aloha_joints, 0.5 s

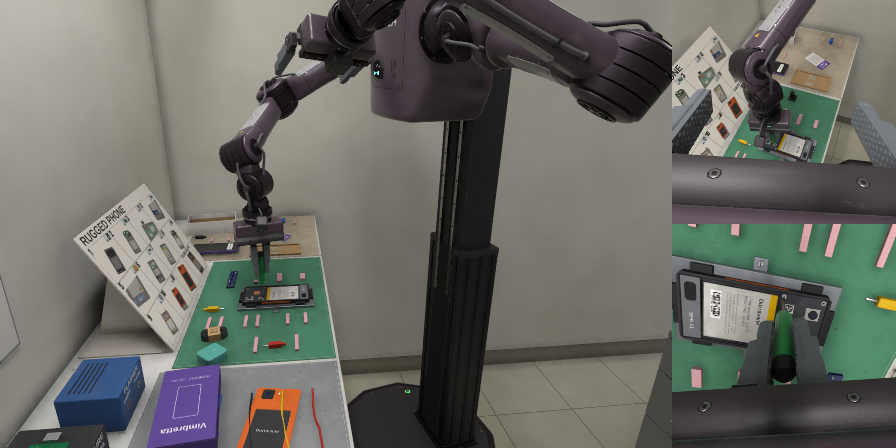R joints 60 14 -94 73 -69 -24 -128, 438 -26 106, 0 0 -100, 100 5 0, 14. L joints -23 71 50 136 -63 43 -119, 352 174 557, 15 -88 -45, -99 -11 -13, 110. Torso joints 934. Base. Camera 566 939 562, -30 -89 -34, -95 32 0
[-0.410, 1.239, 0.864, 2.371, -1.096, 0.757, -2.081, 1.00, 1.047, 0.245, -1.642, 1.267, -1.206, -0.419, -2.235, 0.13, 0.934, 0.000, 0.000, 0.000]

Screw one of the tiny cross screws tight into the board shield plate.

[-0.410, 1.239, 0.864, 2.371, -1.095, 0.757, -2.081, 1.00, 1.058, 0.254, -1.634, 1.288, -1.226, -0.417, -2.220, 0.00, 0.934, 0.000, 0.000, 0.000]
